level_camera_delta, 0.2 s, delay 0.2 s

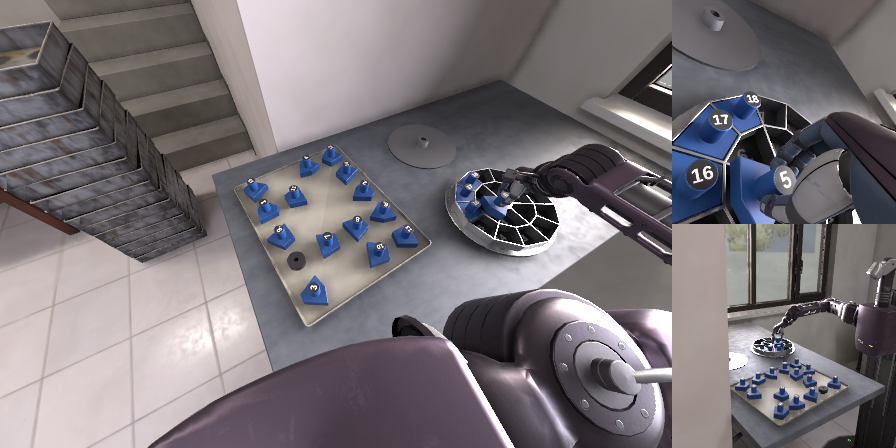R 405 423 344, -1 100 -1, 42 1 91, 18, tips 12 24 105, 20 55 105, 5 54 106, -9 35 50, -18 35 45. Base. Head -20 57. Camera 511, 0 84 54, 100 0 0

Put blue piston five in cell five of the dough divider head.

R500521500500499500485t500506499i500497500m500497499r500500500l500500500 B500500500
